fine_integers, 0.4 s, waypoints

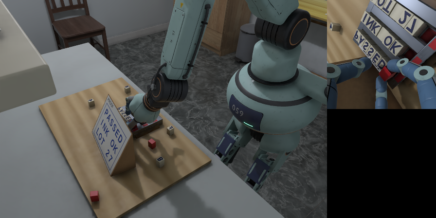R 432 -159 867, 13 -61 -78, -2 78 -62, 26, tips 0 -25 146, 15 10 147, -17 10 147. Base. Camera 723 435 1429, -45 -64 -62, -82 58 0
43174,-15861,86676,-911,28499,-9928,2580,0,-2534,14623,1546,973,14706,-1652,958,14741,0,0,0

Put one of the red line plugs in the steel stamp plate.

43169,-15743,85736,-917,28495,-9933,1079,0,-2548,14627,726,912,14406,-844,902,14481,3,-20,0
